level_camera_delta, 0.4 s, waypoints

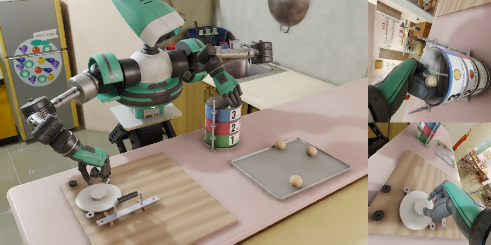R -257 621 861, 0 100 1, 94 -1 33, 12, tips 15 27 125, 15 66 125, 6 43 74, -10 40 66, -22 39 60. L 179 560 1234, 44 89 11, -24 0 97, 20, tips 15 -23 124, 15 -71 126, 6 -44 70, -10 -41 63, -22 -40 57. Base. Camera 701, 0 45 89, 100 1 0

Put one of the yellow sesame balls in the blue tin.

R500501500500500500501t500500500i500500500m500500501r500500500l500500500 L500499500500501500503t500503500i500498500m500500501r500500500l500500500 B500500500
